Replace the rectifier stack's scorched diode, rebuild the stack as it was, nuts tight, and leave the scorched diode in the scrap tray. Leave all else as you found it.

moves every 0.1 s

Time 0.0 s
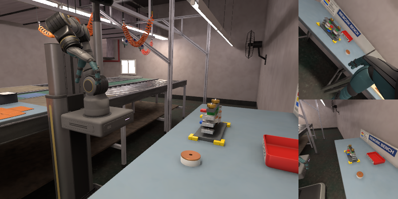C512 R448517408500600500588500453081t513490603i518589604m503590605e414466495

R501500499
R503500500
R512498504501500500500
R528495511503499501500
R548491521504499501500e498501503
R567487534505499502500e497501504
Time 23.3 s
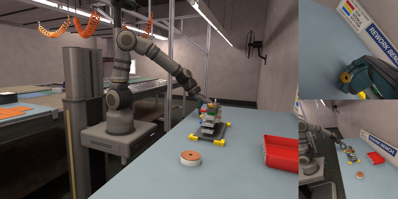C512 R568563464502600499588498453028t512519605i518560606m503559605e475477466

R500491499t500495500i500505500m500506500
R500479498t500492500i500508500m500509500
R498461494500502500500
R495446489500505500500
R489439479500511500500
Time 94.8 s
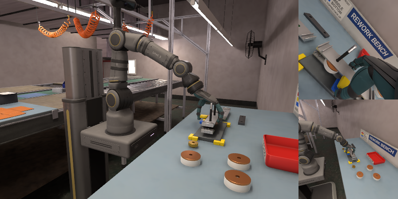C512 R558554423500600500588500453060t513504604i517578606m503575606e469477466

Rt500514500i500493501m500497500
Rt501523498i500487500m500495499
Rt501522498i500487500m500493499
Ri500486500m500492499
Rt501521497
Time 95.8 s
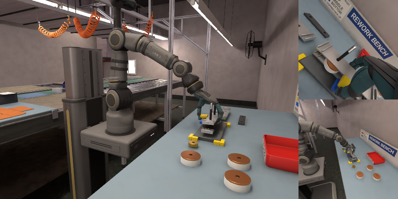C512 R557554423500600500588500453053t513508604i518576605m504572605e469477466

R501480499
R501466499
R501456499
R501449499
R501447498
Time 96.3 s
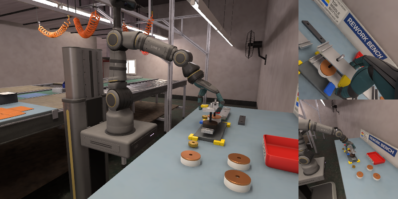C512 R557542423500600500588500453053t513508604i518576605m504571604e466477468

R500453490
R499462479501500500500
R496477462
R495491447
R494503437501500500500t503520498i499486500m499499501
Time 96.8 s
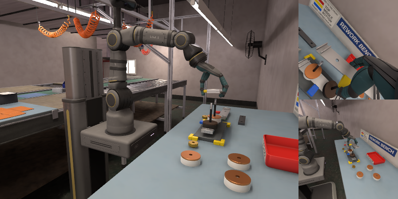C512 R557528414500600500588500453052t512509604i518576605m504570604e467477466

R493512433
R493517433
R493521434500500499500
R494523434
R493525435500500499500
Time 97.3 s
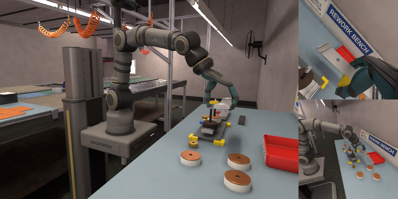C512 R554534388500600502588500453052t513509605i518576605m503571605e477479454

R493527436e519517456
R493529437e517520454
R494531438501500499500
R494532441
R495534448
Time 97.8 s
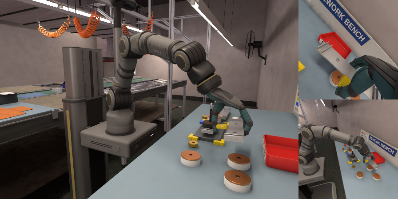C512 R551546363501600503589501453052t513509605i518576605m503571605e484487436

R495534458
R497534473
R499532487
R500526496
R500520500
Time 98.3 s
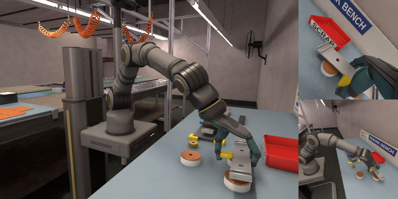C512 R550559352501600503588500453052t513509605i518576605m503571605e486495427

R500512500
hold
hold
hold
hold
hold
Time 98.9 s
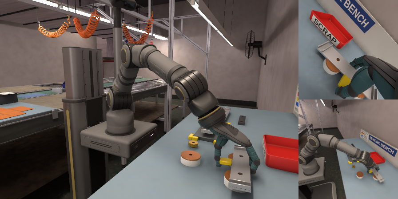C512 R550562352501600503588500453052t513509605i518576605m503571605e486495426

hold
hold
R499499500
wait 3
R500500500t502515499i499489501
Rt501505500i500496501m500499500
Rt500499500i500501500m500501500
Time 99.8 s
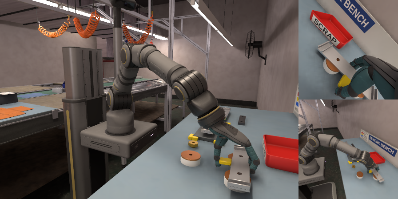C512 R550562352501600503588500453054t513508605i517577605m503571605e486495426

Rm500502500
Rt500499500i500501500m500503500
R500500500t500499500i500502500m500503500
Rt500494500i500505500m500507500
R500499500t500487500i500509500m500510500
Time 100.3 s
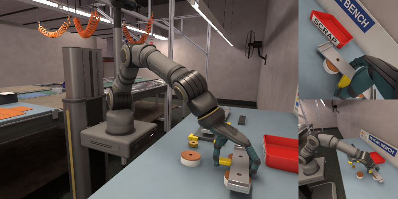C512 R550562352501600503588500453062t513504605i518581605m503576606e486495426

R500495500t500489500m500509500
R500488500t500495499i500502500
R500479500i500498501m500501500
R501472502i500496501
R503468509501500500500
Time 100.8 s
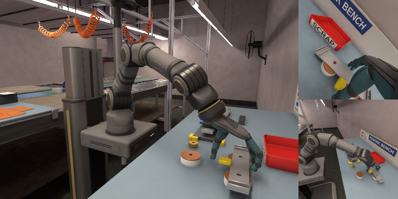C512 R550557352502600503588500453078t513495604i518585605m503584606e486494427

R505467519503500499500
R508466533504500498500
R510466544506500497500
R510467552507500496500
R510468557508500496500
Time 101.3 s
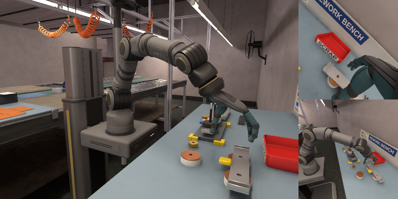C512 R553544365504600508588500453077t513495604i518584605m503584606e484487436

R508471559508500496500
R507472560508500497500
R505474560508500497500
R504476561508500496500
R502479562508500496500
